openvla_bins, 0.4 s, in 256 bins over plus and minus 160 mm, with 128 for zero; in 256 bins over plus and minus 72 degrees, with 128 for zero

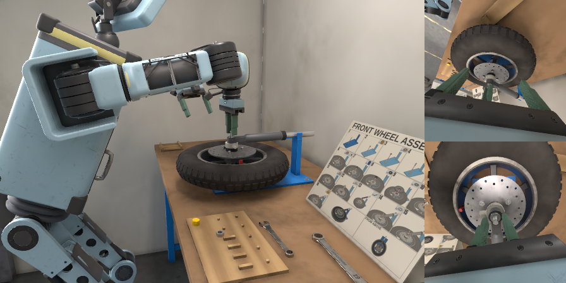R 72 -39 1135, 3 97 26, -40 -22 89, 30. L -54 -120 1249, 37 92 -14, 72 -18 67, 110. Base. Camera 449, -2 -97 -25

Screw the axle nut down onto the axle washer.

122 120 87 128 109 123 70 128 128 128 128 128 128 255 128 128 128
